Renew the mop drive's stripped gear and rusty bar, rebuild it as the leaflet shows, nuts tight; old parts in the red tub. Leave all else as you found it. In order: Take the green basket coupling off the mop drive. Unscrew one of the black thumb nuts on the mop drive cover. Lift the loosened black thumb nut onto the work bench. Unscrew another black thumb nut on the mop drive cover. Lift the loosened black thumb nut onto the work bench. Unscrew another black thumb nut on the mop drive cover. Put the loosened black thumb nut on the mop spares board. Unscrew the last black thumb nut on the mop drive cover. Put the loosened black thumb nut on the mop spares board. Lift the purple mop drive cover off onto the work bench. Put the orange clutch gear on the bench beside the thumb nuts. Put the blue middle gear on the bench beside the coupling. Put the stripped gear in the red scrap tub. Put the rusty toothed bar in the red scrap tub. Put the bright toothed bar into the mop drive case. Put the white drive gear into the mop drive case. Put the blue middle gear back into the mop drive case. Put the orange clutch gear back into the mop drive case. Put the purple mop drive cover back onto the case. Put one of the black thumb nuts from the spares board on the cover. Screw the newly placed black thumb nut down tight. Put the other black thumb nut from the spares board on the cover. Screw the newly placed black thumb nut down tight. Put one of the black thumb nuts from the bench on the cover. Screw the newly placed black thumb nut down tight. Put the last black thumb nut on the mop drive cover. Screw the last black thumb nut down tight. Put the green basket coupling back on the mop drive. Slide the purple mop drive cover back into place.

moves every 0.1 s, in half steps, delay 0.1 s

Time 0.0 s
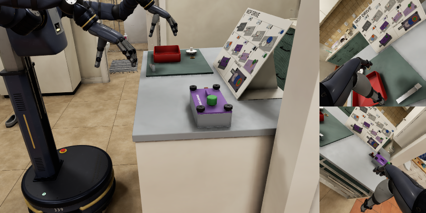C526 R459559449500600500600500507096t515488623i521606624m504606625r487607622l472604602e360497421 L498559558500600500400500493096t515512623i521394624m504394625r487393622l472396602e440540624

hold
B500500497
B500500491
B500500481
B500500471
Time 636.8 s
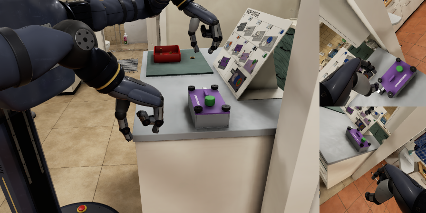C526 R486568358500600500590500543027t515517624i515575625m506543574r490541566l479539559e412518286 L529546448500600500406500534027t515474624i524432625m506432626r490460566l478461559e483523530

L486506592500540500500
L490520567500526500500
L495520537500512500500
hold
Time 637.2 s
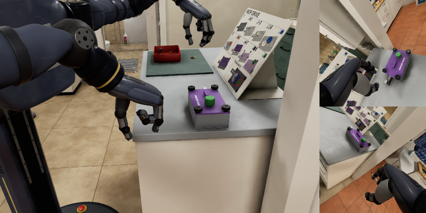C526 R486568358500600500590500543027t515517624i515575625m506543574r490541566l479539559e412518286 L526548463500600500415501553027t515474624i524432625m506432626r490460566l478461559e466524542

L500504500
L500500500500500500500
hold
hold
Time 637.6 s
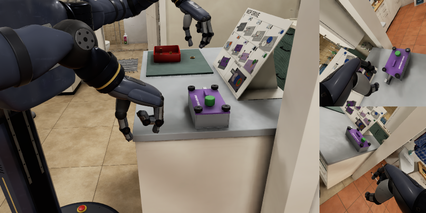C526 R486568358500600500590500543027t515517624i515575625m506543574r490541566l479539559e412518286 L526549463500600500415500553027t515474624i524432625m506432626r490460566l478461559e466524542

L500500500
hold
L500502500
hold
L500502500
hold
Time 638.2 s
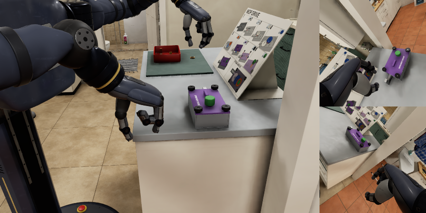C526 R486568358500600500590500543027t515517624i515575625m506543574r490541566l479539559e412518286 L526549463500600500415500553027t515474624i524432625m506432626r490460566l478461559e465524542

hold
hold
hold
hold
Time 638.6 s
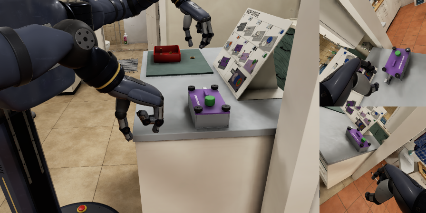C526 R486568358500600500590500543027t515517624i515575625m506543574r490541566l479539559e412518286 L526549463500600500415500553027t515474624i524432625m506432626r490460566l478461559e466524542

hold
hold
hold
hold
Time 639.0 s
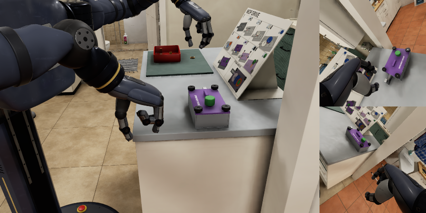C526 R486568358500600500590500543027t515517624i515575625m506543574r490541566l479539559e412518286 L526549463500600500415500553027t515474624i524432625m506432626r490460566l478461559e466524542

done
